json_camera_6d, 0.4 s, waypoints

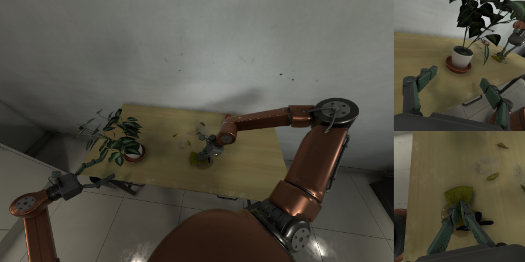R 21 156 774, -44 55 71, -3 -80 59, 11. L -472 191 689, 61 -34 72, 76 52 -40, 120. Camera 743, 0 -60 -80
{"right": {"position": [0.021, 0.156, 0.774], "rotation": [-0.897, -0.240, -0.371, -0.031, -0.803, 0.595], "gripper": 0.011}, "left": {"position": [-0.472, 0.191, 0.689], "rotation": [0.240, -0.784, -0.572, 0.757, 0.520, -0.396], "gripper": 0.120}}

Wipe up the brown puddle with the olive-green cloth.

{"right": {"position": [0.029, 0.209, 0.738], "rotation": [-0.896, -0.235, -0.377, -0.042, -0.800, 0.599], "gripper": 0.007}, "left": {"position": [-0.472, 0.192, 0.689], "rotation": [0.240, -0.785, -0.571, 0.757, 0.520, -0.395], "gripper": 0.120}}
